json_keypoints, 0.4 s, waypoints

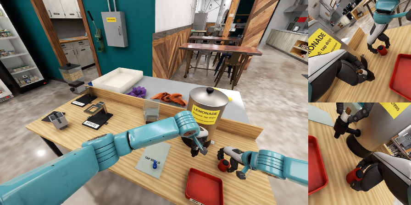R 505 -251 839, 0 1 -100, 94 35 0, 43, tips 15 18 124, 24 76 126, 6 76 126. L 508 -101 931, 0 0 -100, -77 64 0, 13, tips 15 -31 124, 24 -60 125, 6 -60 125. Base. Camera 144 19 1411, 80 18 -58, 22 -98 0
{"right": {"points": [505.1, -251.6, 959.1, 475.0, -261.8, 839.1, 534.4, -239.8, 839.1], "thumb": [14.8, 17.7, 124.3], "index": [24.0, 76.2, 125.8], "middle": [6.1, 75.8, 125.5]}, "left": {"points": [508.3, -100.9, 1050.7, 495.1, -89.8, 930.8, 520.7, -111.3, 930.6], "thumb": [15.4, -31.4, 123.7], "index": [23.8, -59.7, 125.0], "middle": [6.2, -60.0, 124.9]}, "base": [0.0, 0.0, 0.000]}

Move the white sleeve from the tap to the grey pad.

{"right": {"points": [505.7, -251.8, 1022.1, 475.7, -262.1, 902.2, 535.0, -240.1, 902.1], "thumb": [14.8, 17.2, 124.3], "index": [23.9, 76.1, 125.8], "middle": [6.1, 75.9, 125.5]}, "left": {"points": [508.0, -99.9, 1085.3, 500.0, -93.1, 965.4, 515.3, -106.0, 965.3], "thumb": [17.1, -43.7, 120.3], "index": [22.8, -53.8, 123.0], "middle": [6.2, -55.3, 122.4]}, "base": [-0.1, 0.0, 0.000]}
